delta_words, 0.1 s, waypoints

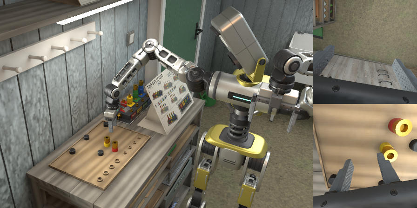R -170 945 1343, 0 100 0, -20 0 -98, 46. L 392 544 839, 0 100 -1, 90 0 -44, 110. Base. Camera 1857, 3 51 86, 100 -6 0

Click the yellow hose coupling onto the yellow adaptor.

R left 1 down 1 near 2 tipaway 0 L left 3 down 2 near 4 tipaway 0 B517500500
